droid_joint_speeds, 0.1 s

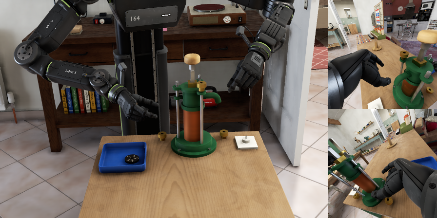R joints 13 51 -48 116 -7 -21 135, 485 -102 113, 29 89 -35, 94 -33 -7, 39, tips 13 3 104, 13 73 105, 5 36 63, -9 34 55, -18 33 50. L joints 69 46 -77 88 102 -35 15, 592 96 200, -14 -61 -78, -92 37 -12, 24, tips 12 -14 104, 13 -65 105, 5 -36 63, -8 -34 55, -18 -33 50. Torso joints 719. Base. Camera 1574 -374 649, -87 24 -43, 29 96 -4

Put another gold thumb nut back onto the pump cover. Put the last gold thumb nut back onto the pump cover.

[0.28, 0.13, -0.34, 0.27, 0.25, -0.73, -0.43, 0.64, 0.000, -0.023, 0.000, 0.000, -0.016, -0.001, 0.000, 0.000, 0.000, 0.000, 0.000, 0.000, 0.000, 0.000, 0.000, -0.23, 0.44, -0.15, 0.64, -1.88, 0.57, 1.95, 0.70, 0.000, 0.000, 0.000, 0.000, 0.000, 0.000, 0.000, 0.000, 0.000, 0.000, 0.000, 0.000, 0.000, 0.000, 0.000, 0.000, 0.000, 0.000, 0.00]
